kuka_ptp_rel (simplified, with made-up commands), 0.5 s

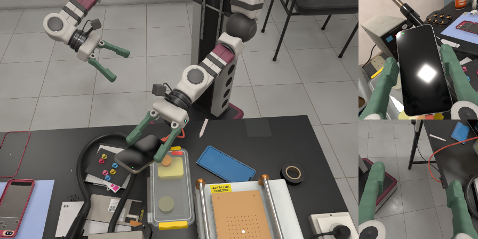R joints 35 6 34 -119 97 -120, 410 -20 129, -38 77 -52, 90 44 -1, 100. L joints 10 6 67 -66 -6 -107, 587 279 169, 96 9 -26, 9 -100 -2, 69. Torso joints 840. Camera 813 581 755, -46 -40 -79, -65 76 0

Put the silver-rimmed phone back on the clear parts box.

L: PTP_REL {A1 9.67, A2 -2.53, A3 -3.60, A4 12.51, A5 -33.64, A6 -0.42}
L: GRIP(59.6)
